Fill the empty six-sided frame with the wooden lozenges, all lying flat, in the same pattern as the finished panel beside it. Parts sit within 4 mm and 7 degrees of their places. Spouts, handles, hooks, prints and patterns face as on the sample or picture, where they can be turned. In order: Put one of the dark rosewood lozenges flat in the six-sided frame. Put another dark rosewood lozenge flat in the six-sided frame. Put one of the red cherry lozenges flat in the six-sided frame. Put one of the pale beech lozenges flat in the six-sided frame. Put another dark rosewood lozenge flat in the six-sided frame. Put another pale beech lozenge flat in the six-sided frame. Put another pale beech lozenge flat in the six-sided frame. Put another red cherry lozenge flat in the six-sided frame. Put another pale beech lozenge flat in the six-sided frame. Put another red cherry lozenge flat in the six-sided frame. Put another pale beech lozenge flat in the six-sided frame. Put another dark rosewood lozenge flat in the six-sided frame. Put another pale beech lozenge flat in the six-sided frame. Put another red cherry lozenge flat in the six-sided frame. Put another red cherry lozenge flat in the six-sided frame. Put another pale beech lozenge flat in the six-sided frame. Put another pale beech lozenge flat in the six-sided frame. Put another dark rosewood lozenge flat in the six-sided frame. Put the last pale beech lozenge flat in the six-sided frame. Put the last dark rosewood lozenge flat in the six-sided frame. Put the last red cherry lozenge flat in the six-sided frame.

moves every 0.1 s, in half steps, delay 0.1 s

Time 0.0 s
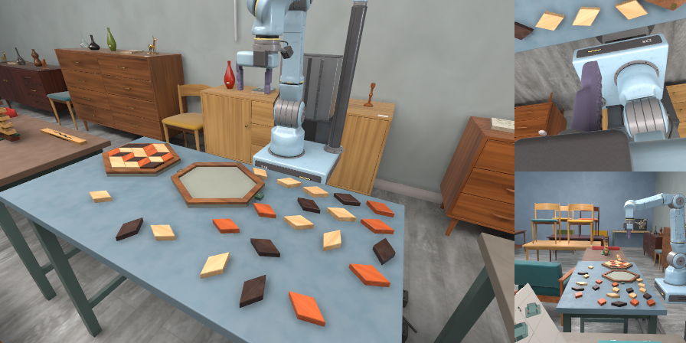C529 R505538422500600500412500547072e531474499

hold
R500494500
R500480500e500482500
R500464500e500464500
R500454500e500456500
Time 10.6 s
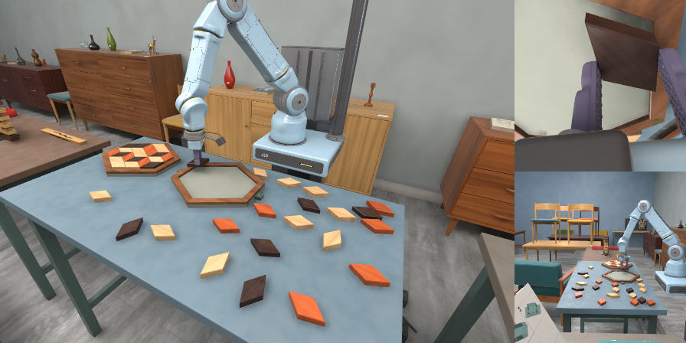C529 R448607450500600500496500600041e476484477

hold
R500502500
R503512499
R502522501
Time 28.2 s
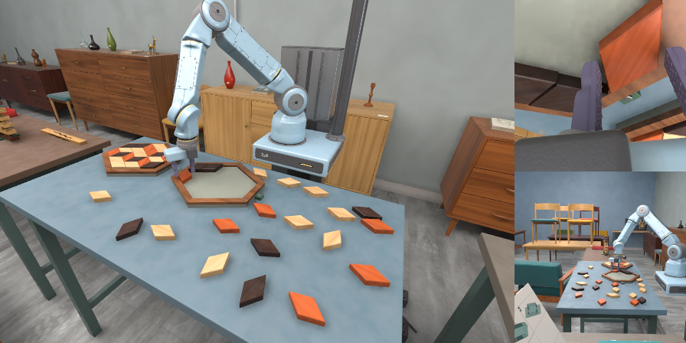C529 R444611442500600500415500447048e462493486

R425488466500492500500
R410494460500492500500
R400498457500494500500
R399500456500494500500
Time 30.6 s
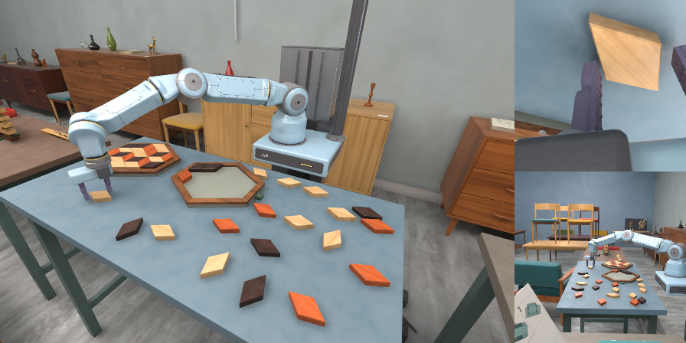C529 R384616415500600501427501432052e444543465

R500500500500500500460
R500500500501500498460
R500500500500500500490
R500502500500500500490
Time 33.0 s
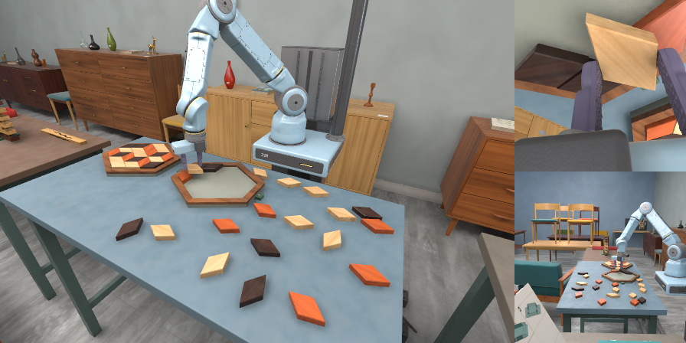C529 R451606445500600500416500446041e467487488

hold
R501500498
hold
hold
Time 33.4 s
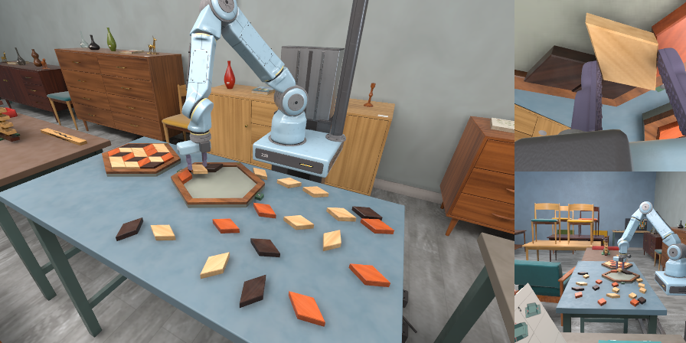C529 R454607446500600500415500447041e468487487

R500510500
R499520502
R494522506
R491516509500502500510
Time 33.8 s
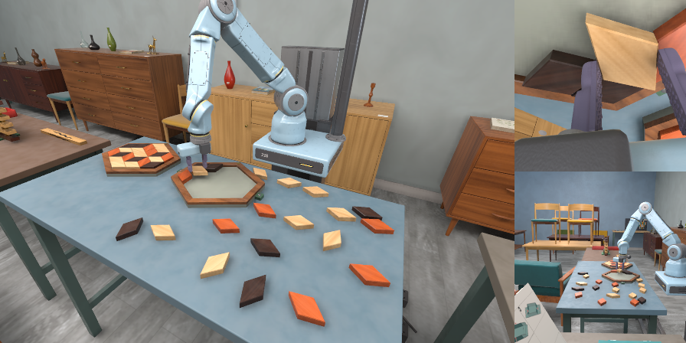C529 R454610446500600500415500447041e467488486

R494508506498500499505
hold
R500500500500500500500
R500500500
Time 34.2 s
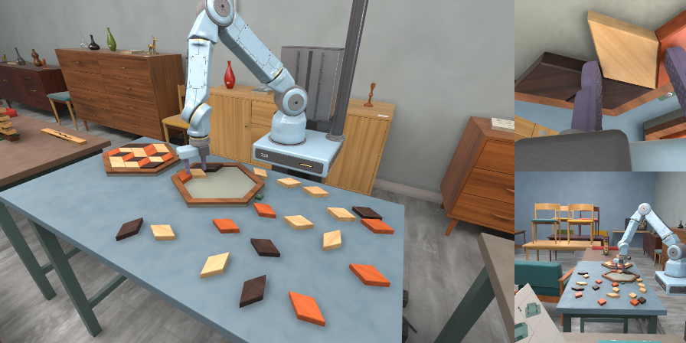C529 R453612448501600499415500447047e466489486

hold
hold
hold
R504492502500502500500
R504484500500506500505
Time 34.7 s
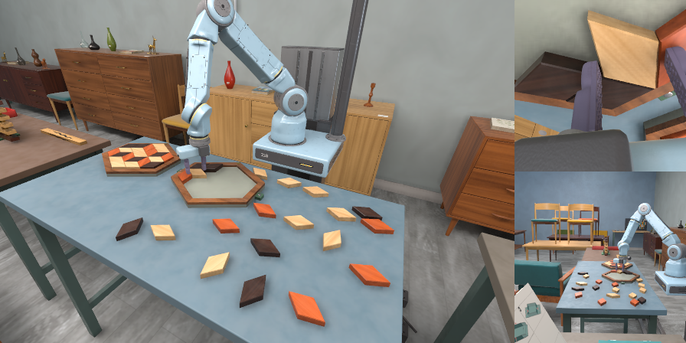C529 R453612448500600500415500447047e466489486

R494482478500510500500
R479484447500514500500
R470490422500516500500
R464496407500516500500
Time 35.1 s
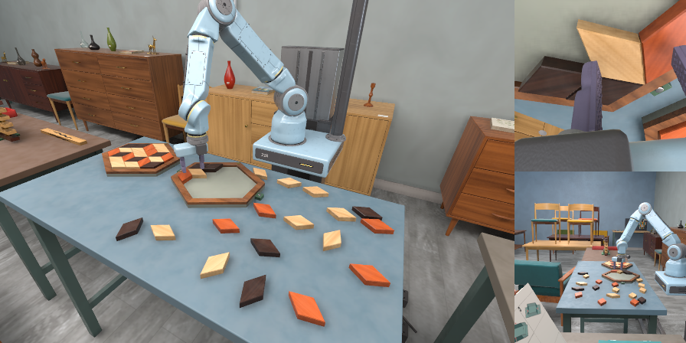C529 R451608442500600500411500454052e467489485

R459500400500514500500
R459500400500514500500
R459500400500516500500
R458500397500516500500
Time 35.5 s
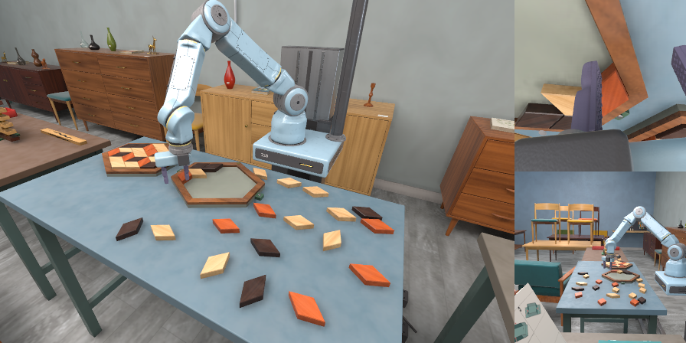C529 R442608421501600500407501464052e463497474

R458500397499516502500e488558439
R458500397499516502500
R459502400500516500500
R461506404500514500500
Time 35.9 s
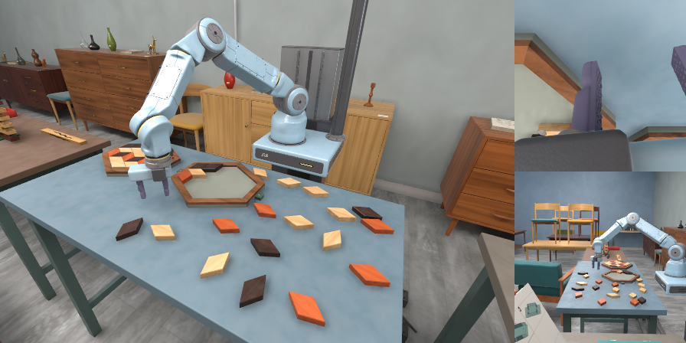C529 R433608399500600500403500476052e461510460

R466510416499514502500
R471514432499516502500
R479514455499514502500
R486514472499510502500
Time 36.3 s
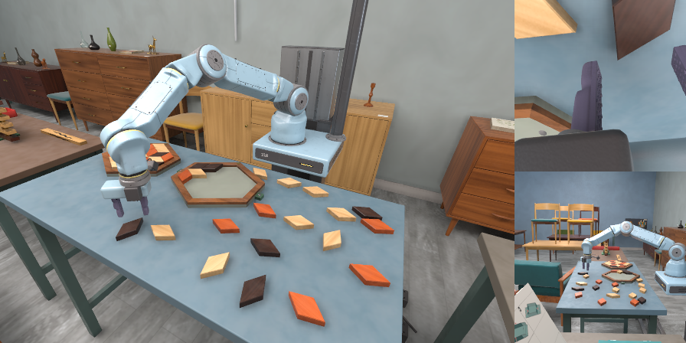C529 R426610380500600501401500488052e463527446

R493508487
hold
R500500500500500500500
hold
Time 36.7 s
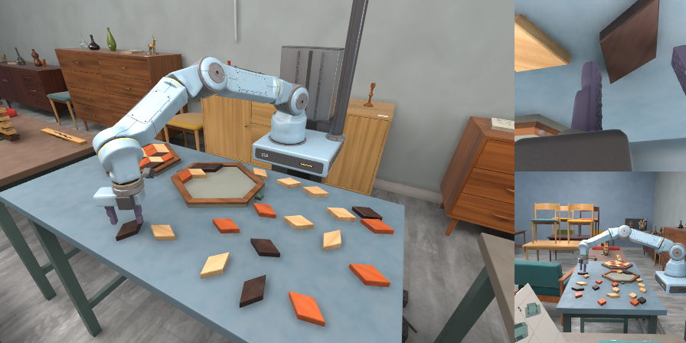C529 R424612376500600500400500492052e463532442

hold
R498514499
R498528499500502500460
R500522500500502500460
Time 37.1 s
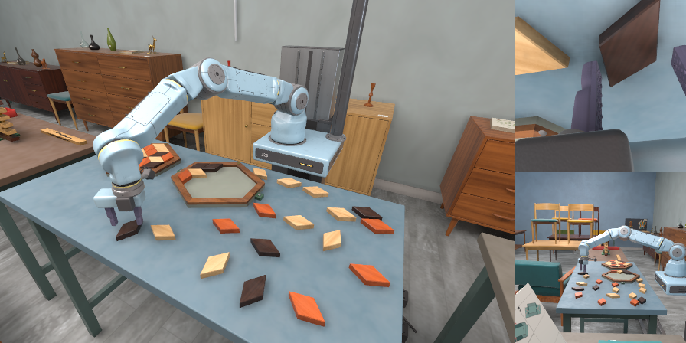C529 R424614376500600500400500492051e463533442

R500506500500500500460
R500500500500500500490
R500500500500500500490
R500500500500500500490
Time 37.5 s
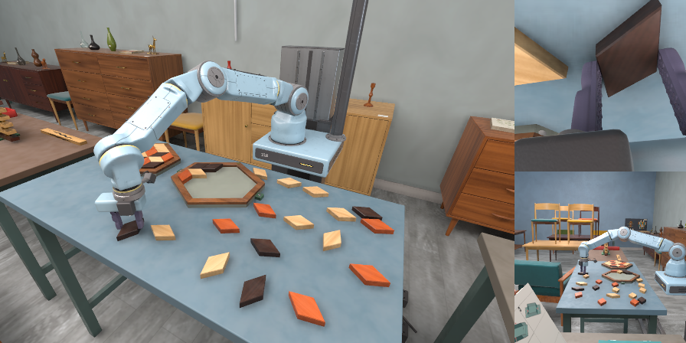C529 R424616376500600501400500493042e463535441

R500496500
R502478501500504500500
R503456506500508500500
R512454525500512500500
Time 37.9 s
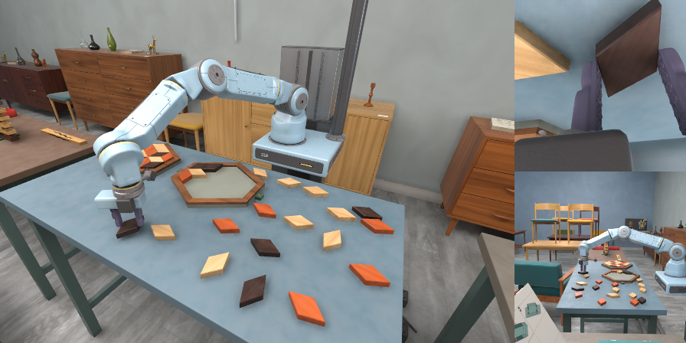C529 R424613376500600500400500495041e463533442

R523464545500518500500
R534476564500520500500e498420554
R541488575500520500500
R545496584500520500500
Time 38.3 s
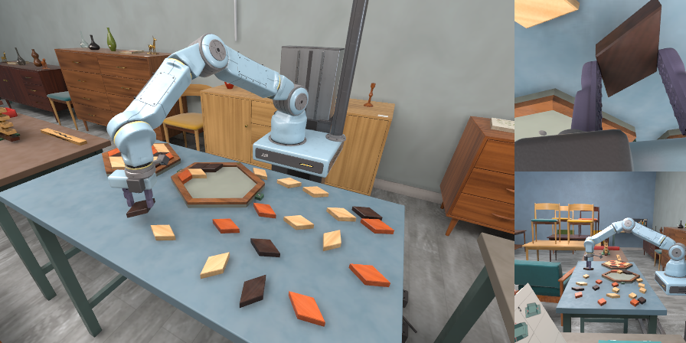C529 R430606387500600500400500508041e464518450

R550498589501520498500
R550498591501520498500
R550500591501520498500
R550502591500520500500
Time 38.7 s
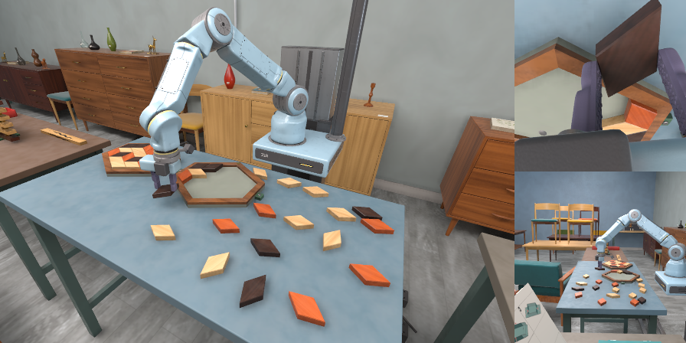C529 R441605407500600500403500524041e467502462

R547504589502520501500
R543504580503522499500
R535506565501522498500
R525508546500518500500e508484518
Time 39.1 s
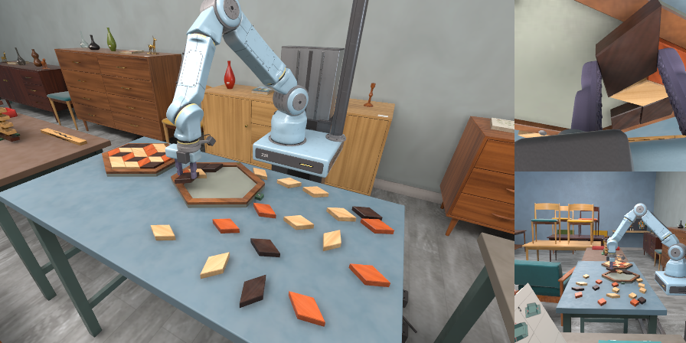C529 R451606425500600500408500540041e473491470

R516508529500514500500e501492510
R508506514e502496501
hold
hold
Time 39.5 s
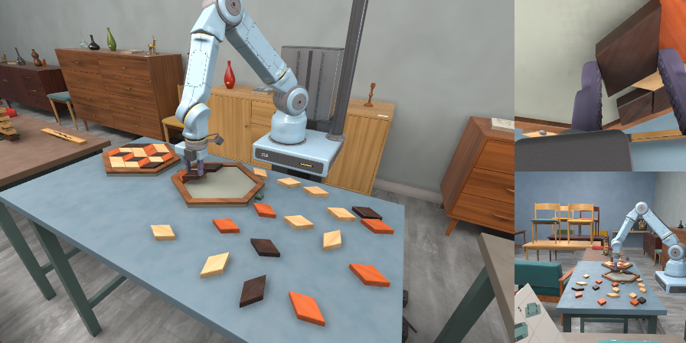C529 R454607431500600500412500547041e474488472

hold
R499510502
R499520502
R498522504
R496518503500500500510
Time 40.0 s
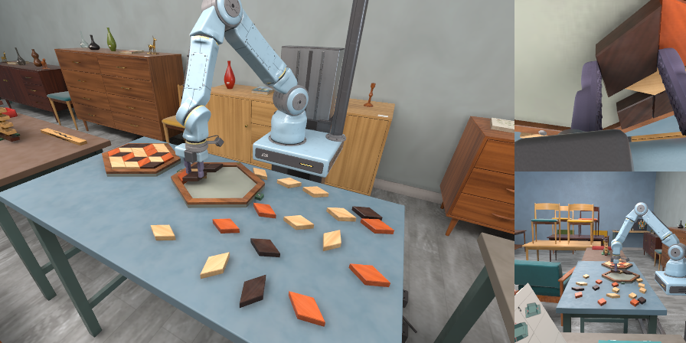C529 R454610431500600500412500547041e473489471

R496510503500500500505
hold
hold
hold
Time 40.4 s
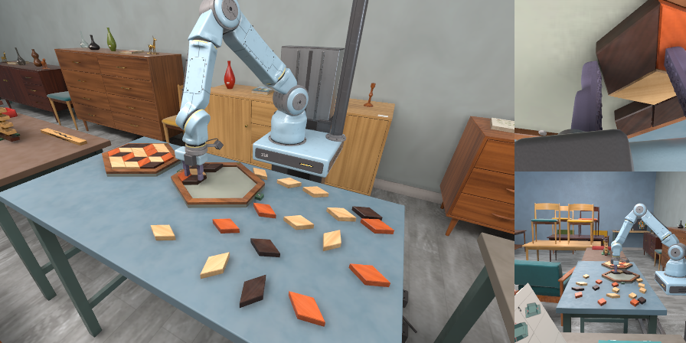C529 R453612432500600500412500547047e472491470

hold
R505490498
R509482491500498500505
R514482471500494500500
R520486447500492500500
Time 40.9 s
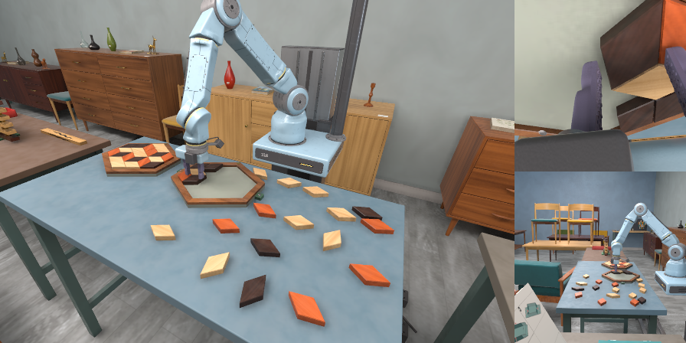C529 R454610431500600500411500546049e473489470

R529492422500492500500
R533496406500492500500
R535498398500492500500
R537500395500492500500
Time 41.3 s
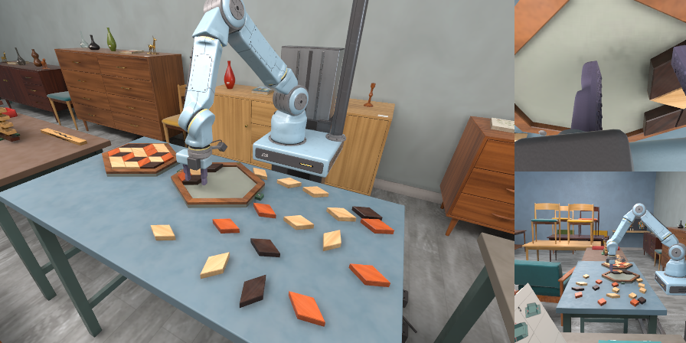C529 R460608415500600500409500541052e477491462

R536500397500492500500
R536500397500492500500
R536500397500492500500
R537500395500492500500
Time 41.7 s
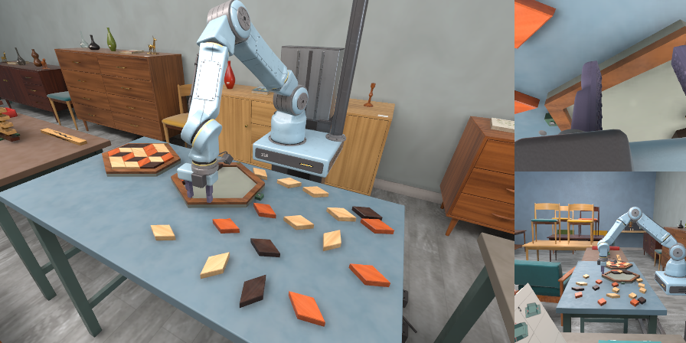C529 R468608392500600501406500535052e481499448

R539500396500492500500
R538500398500492500500
R535504398498492499500e524562443
R533506402498492499500e526568444
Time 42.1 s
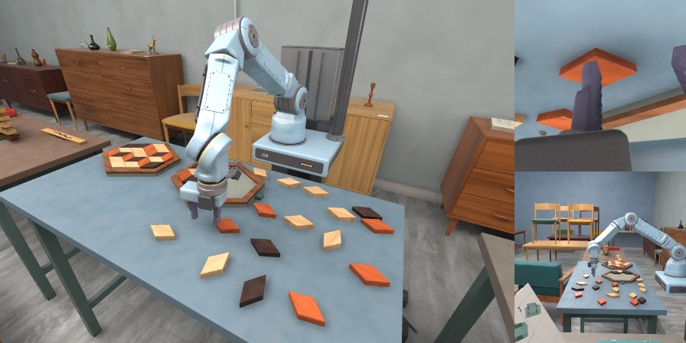C529 R476608369500600501404500529052e487510435

R531510414499492502500e529568447
R524512431499492502500e528560456
R515516451498494499500
R509516471498496499500
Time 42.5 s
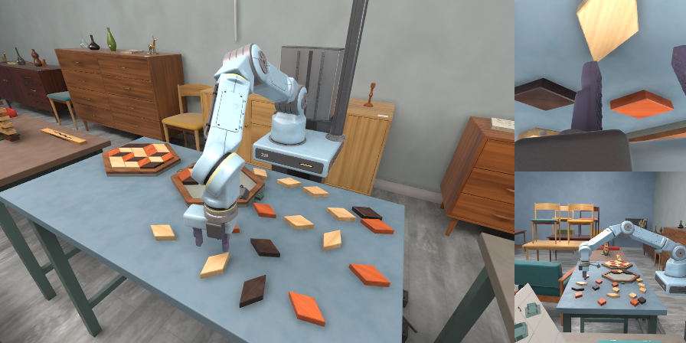C529 R483610350500600501403499523052e494524423

R505508487
hold
hold
hold
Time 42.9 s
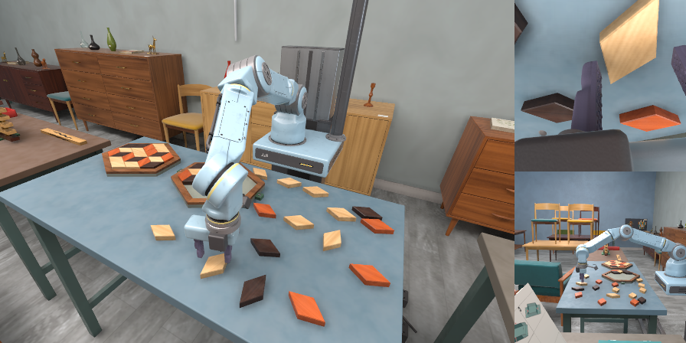C529 R484612346500600500402500521052e495529421

R500516500
R500528500500500500460
R500522500502500501460
R500508500500500500460
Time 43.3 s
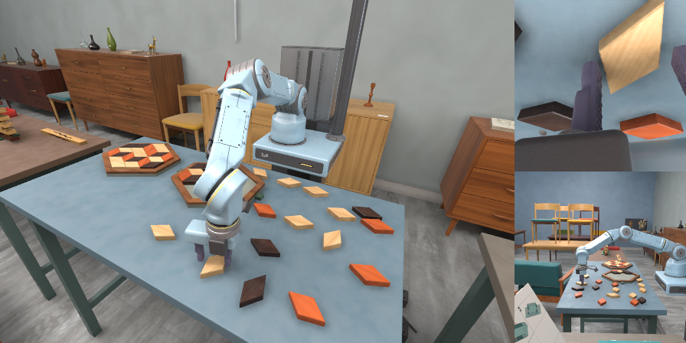C529 R484616346500600501402500521049e495531420

R500500500500500500460
R500500500500500500490
R500500500500500500490
R500496500500500500490
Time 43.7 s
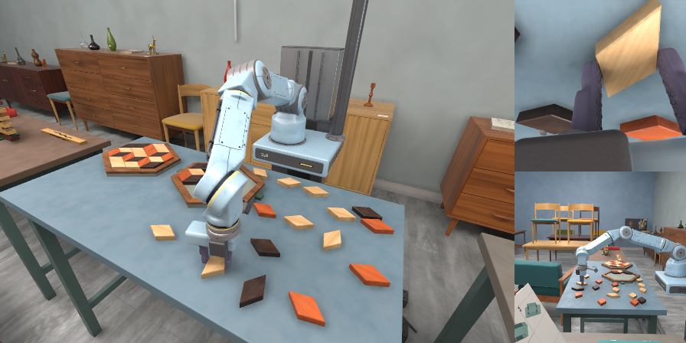C529 R484616346500600501402499521042e495531420

R499478502500506500500
R497458505500514500500
R489456524500524500500
R479464543500532500500
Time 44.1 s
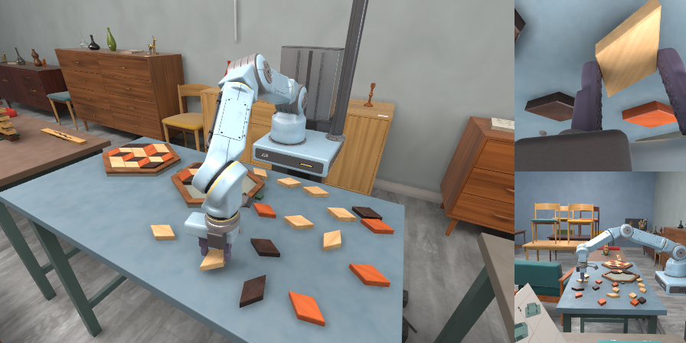C529 R484610347500600500404500529041e495528421

R468476562500538500500
R462486577500538500500
R459494587501538498500
R458498589501538498500
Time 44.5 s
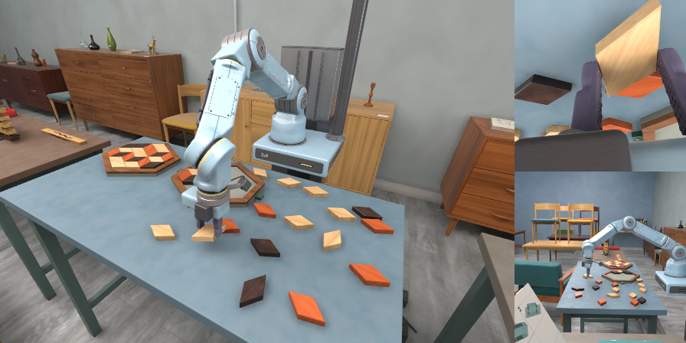C529 R477605362500600500416500554041e491514430

R458500586500538500500e473454549
R459500584502538501500e478458549
R459500587502538501500
R459500587500538500500
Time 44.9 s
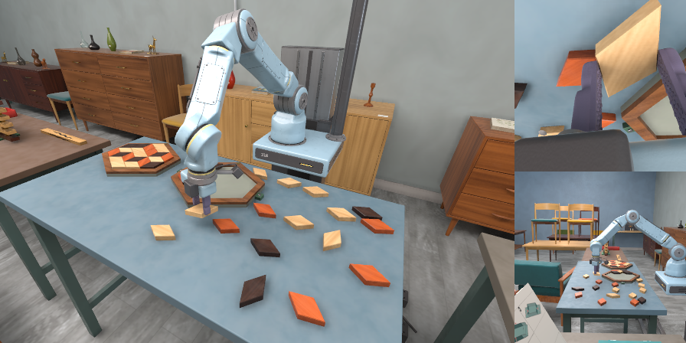C529 R467605381500600500436500577041e486503441

R458500586500538500500
R457500588501538498500
R459500587501538498500
R459502583500538500500
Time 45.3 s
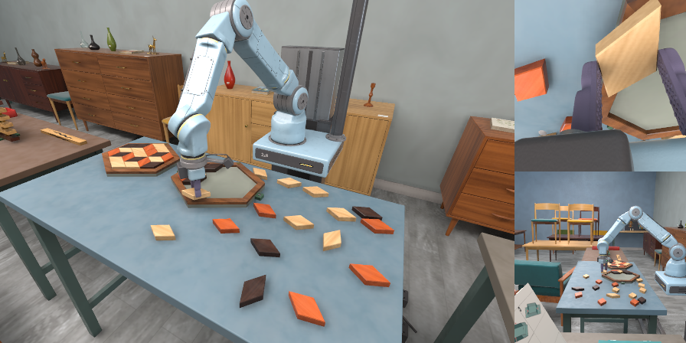C529 R458605401501600500461500592041e482496451

R466506570502538501500
R473508558502536501500
R481508540500532500500
R487508525500524500500
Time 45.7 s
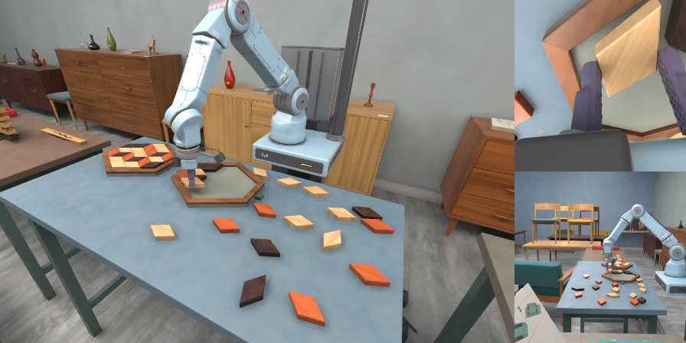C529 R451607415500600501488499599041e480492457

R494504511500512500500
R501502503500504500500
R500500500
hold
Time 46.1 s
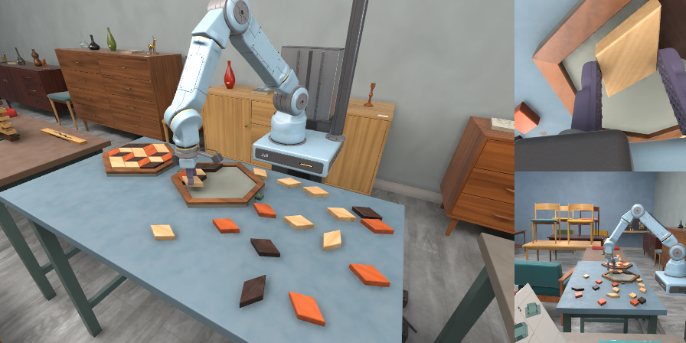C529 R450608418500600500497500600041e480492458

hold
hold
R500510500
R502520501
R499520502
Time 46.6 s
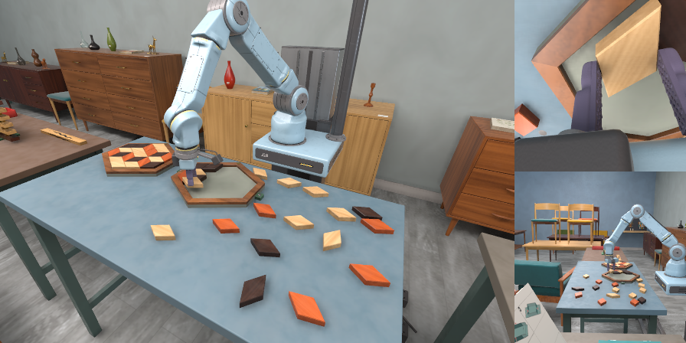C529 R450609418500600500497500600041e479492458

R496516503500500500510
R495510502500500500505
hold
R500500500
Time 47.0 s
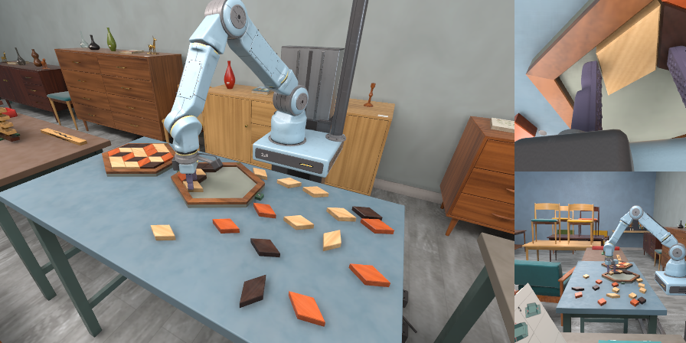C529 R449612418500600500497500600047e478494457

hold
hold
R502490496
R505482491500498500505
R524482481500496500500
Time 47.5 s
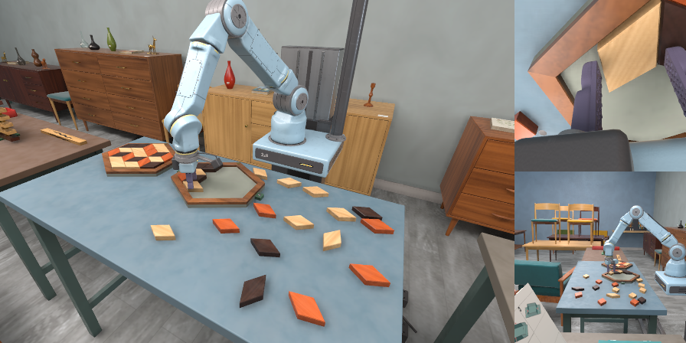C529 R449611417500600500497500600047e478494457

R550486470500494500500
R575490459500494500500e539488478
R588494452500494500500e543492471
R596498450500494500500
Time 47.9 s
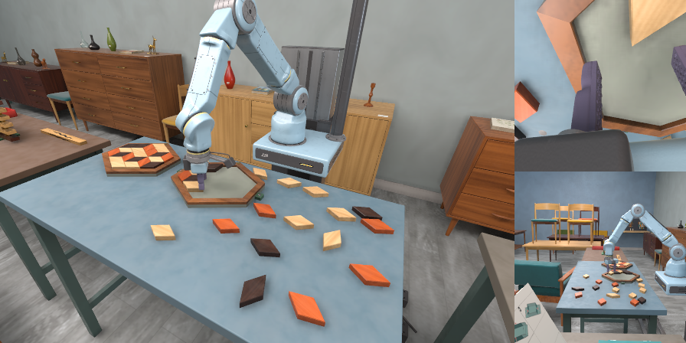C529 R462608410500600500492500600052e485491454

R597500448500494500500
R598500446500494500500
R598500446500494500500
R597500448500494500500
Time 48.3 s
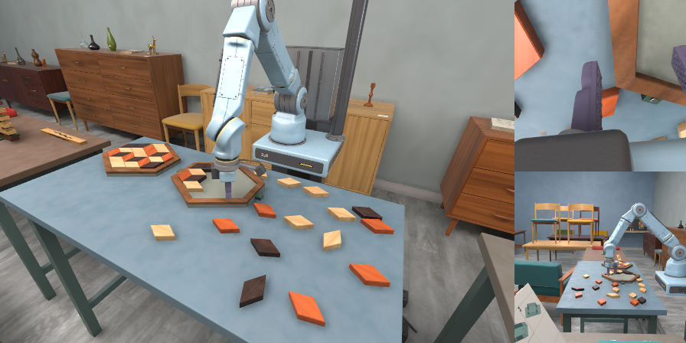C529 R483608398500600501488499599052e497490446

R597500448500494500500
R598500446500494500500
R597500448500494500500
R597500448501494498500e548516471
